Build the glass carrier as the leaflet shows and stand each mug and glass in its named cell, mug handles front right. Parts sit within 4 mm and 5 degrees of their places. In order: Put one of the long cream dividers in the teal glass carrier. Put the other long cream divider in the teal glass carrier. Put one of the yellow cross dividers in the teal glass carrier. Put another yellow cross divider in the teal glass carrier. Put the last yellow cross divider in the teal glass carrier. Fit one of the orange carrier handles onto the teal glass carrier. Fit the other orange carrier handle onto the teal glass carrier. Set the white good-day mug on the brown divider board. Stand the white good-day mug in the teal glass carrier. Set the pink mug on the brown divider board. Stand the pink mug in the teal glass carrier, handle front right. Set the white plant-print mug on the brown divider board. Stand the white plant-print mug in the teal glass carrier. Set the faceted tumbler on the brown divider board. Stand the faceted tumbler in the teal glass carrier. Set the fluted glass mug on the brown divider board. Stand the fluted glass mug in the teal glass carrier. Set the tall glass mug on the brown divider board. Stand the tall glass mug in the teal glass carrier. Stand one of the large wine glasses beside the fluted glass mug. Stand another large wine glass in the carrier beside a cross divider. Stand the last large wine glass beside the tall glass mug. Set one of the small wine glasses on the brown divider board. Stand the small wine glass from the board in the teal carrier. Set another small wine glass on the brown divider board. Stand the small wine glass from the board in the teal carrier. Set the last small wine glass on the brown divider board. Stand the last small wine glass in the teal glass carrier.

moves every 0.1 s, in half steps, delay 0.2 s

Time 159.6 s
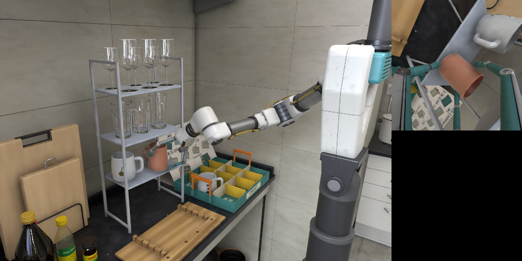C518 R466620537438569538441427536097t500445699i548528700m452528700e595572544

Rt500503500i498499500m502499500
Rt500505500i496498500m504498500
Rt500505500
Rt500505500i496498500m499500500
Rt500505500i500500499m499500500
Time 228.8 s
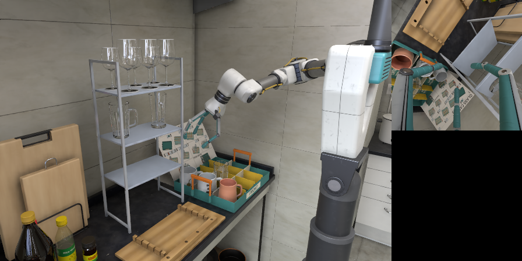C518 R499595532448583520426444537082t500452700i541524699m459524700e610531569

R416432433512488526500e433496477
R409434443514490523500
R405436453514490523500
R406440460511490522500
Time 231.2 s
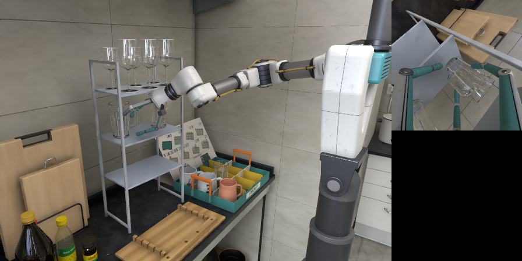C518 R438577514423560521442420516082t500452700i541524699m459524700e571532548

R468504503
R480502501
hold
hold
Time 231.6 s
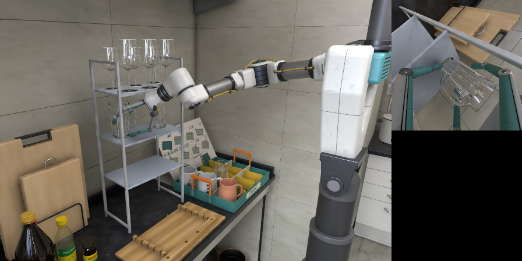C518 R433578516423560521442420516082t500452700i541524699m459524700e568532546

Rt500503500i498499501m502498500
Rt500505500i496498501m504497500
Rt500505500m504497500
Rt500505500i496498500m501500500
Rt500505500i495497500
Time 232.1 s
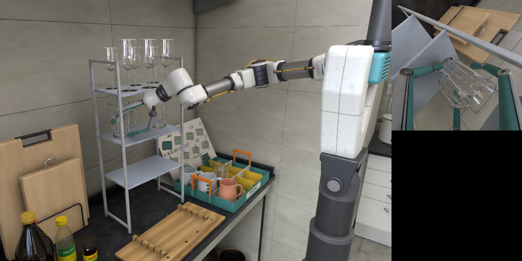C518 R433578516423560521442420516075t500457700i538522700m461523700e568532545

Rt500504499i494497499m506496499
Rt500514497i481489496m521487496
Rt500525494i468482491m534480491
Rt500527494i464480489m538479489
Ri463481489m538480489
Rt500520496i462481489m538481489
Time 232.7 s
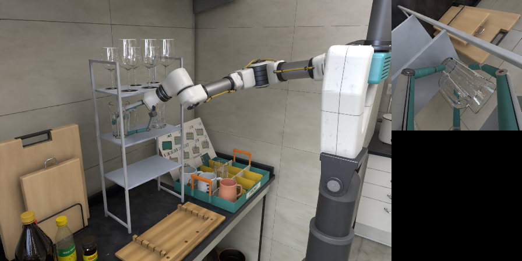C518 R433577515423560521442420516066t500465697i536519699m463520699e568532545

Rt500519496i462482489m539481489
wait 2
R510494491i461483489m539482489
R521490485
R536486477i460484488m540483488
R545488471t500514497i460485488m542484488
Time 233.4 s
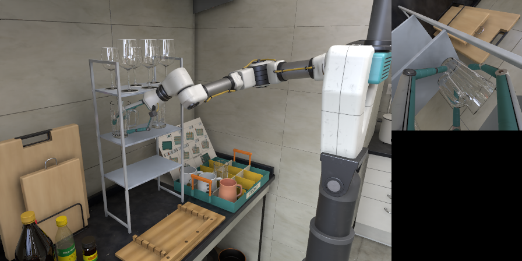C518 R434577515423560521442420516064t500468697i536519699m463520699e569532546

R554486467i459486488m542486488e521496520
R561484461i459487488m541487489
R569482451i459488488
R575482445t500513497m541488489
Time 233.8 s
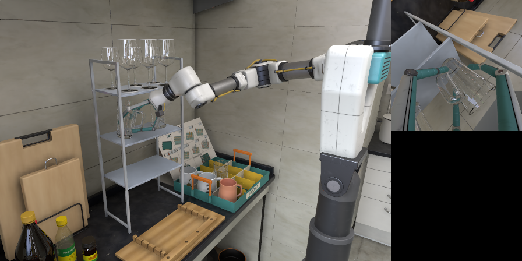C518 R442576511423560521442420516062t500469697i535519699m463520699e572532549

R578482440e515504511
R580486440t500512498i459489488e512500509
R582488440t500511498m542488489e510500508
R580496440m542489489e504506501
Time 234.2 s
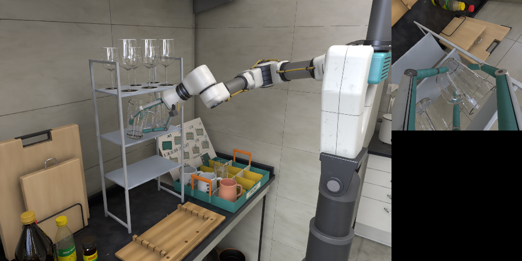C518 R457573500423560521442420516062t500469697i535519699m463520699e575533551

R573530452499502496500t500511498i458490488e511524504
R561568471499502494500t500510498m542490489e516542500
R547602491498504492500i459491489e525556502
R538616503498504492500t500509499m542490489e530560503
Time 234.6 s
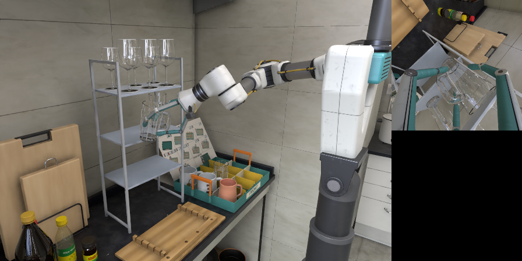C518 R469575493423561521442420517062t500469697i535519699m463520699e576536552

R535622508498504490500i459492489m542491489e533562502
R535624510498504490500t500508499i459492488e535560502
R535624510498504490500e534558498
R535624510496504491500t500507498i458493488e534556496
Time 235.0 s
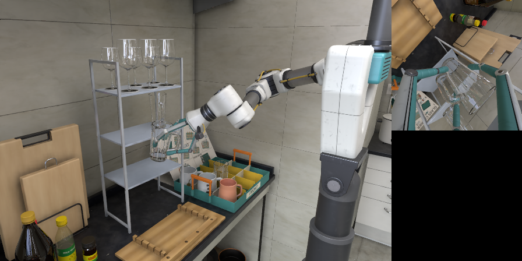C518 R477599494428565522438424520063t500469698i535519699m463520699e582547551

R535624510496504491500e536554496
R535624510496504491500t500506499m543492489e533554492
R535624508498504490500e533552490
R535624510498504490500e530550487
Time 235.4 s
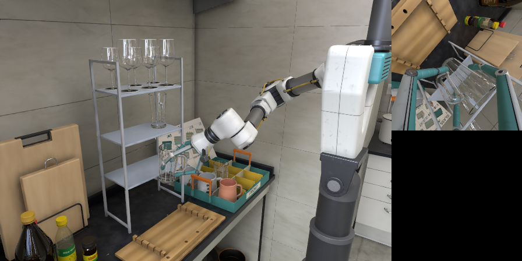C518 R483622496432570522434429523063t500469698i535520699m463521699e587557550

R535624510498504490500e529548485
R531622509498504492500e527546483
R524616507499502494500e522546478
R515606503e515542476
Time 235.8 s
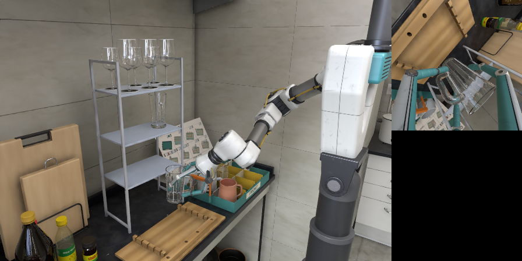C518 R488642499437574523431433526063t500469698i535520699m463521699e592566547

R510582500500500498500e509534479
R505554497e507524484
R501526498e504512493
Re502504500
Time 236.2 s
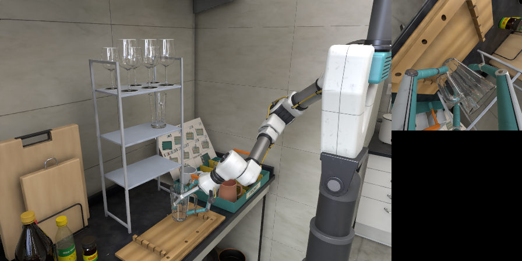C518 R491661500438575523430434527063t500469698i535520699m463521699e594573543

hold
hold
hold
R502504500m543492488
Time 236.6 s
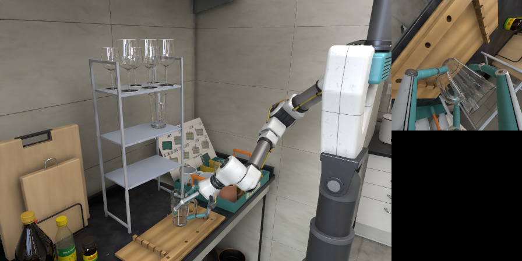C518 R491663499438575523429434527063t500469698i535520699m463521699e594574543

R504512499500502500500
R504518499
R503516497
R501510498
